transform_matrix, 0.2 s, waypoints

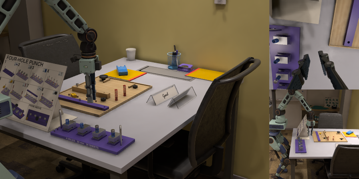R 449 -190 128, -1 -2 -100, 90 44 -2, 29. Base. Camera -712 -1403 762, 72 60 -34, 63 -78 -2
matrix: -0.445 0.895 -0.014 0.449 0.895 0.445 -0.022 -0.190 -0.014 -0.022 -1.000 0.128; gripper: 0.029
base: 0.000 0.000 0.000

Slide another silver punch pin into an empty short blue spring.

matrix: -0.492 0.870 -0.010 0.489 0.870 0.492 -0.017 -0.142 -0.010 -0.017 -1.000 0.124
